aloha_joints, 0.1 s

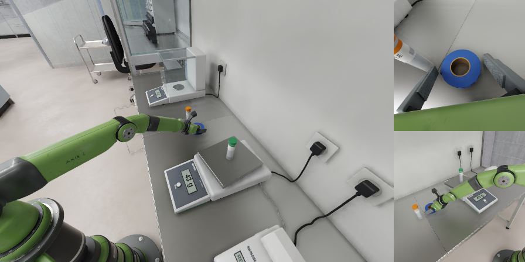R joints 12 92 36 -2 0 2, 729 -150 28, 77 -16 -62, -20 -98 0, 104. Camera 76 -446 669, 66 30 -69, 41 -91 0
[0.202, 1.608, 0.625, -0.042, 0.004, 0.041, 1.00]

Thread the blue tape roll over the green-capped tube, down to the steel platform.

[0.202, 1.650, 0.557, 0.028, 0.033, -0.045, 1.00]
